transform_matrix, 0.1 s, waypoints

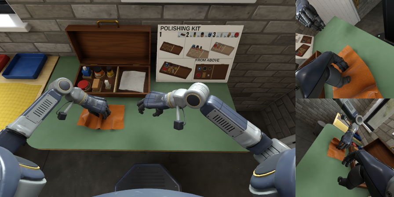R 370 -4 113, 5 19 -98, 26 94 20, 39, tips 15 20 124, 23 74 125, 6 74 125, -10 40 66, -22 39 60. L 397 228 16, 0 0 -100, 11 99 0, 15, tips 15 -27 125, 24 -58 126, 6 -57 125, -10 -40 66, -21 -39 59. Base. Head 0 59. Camera 100 0 676, 52 0 -86, 0 -100 0
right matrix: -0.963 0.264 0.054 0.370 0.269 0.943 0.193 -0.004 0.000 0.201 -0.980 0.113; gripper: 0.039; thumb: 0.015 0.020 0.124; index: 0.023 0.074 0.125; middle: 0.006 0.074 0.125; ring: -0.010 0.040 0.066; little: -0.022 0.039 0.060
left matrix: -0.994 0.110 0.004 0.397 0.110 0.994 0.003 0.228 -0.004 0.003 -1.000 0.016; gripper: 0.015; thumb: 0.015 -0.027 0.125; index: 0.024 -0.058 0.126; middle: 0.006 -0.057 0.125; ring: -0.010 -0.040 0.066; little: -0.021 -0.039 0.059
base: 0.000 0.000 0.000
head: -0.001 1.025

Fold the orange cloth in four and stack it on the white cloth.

right matrix: -0.963 0.264 0.053 0.370 0.269 0.943 0.193 -0.004 0.001 0.201 -0.980 0.113; ring: -0.010 0.041 0.066
left matrix: -0.994 0.111 -0.002 0.397 0.111 0.994 -0.004 0.227 0.001 -0.005 -1.000 0.014; gripper: 0.000; thumb: 0.015 -0.037 0.125; index: 0.024 -0.050 0.126; middle: 0.006 -0.050 0.125
head: -0.007 1.011
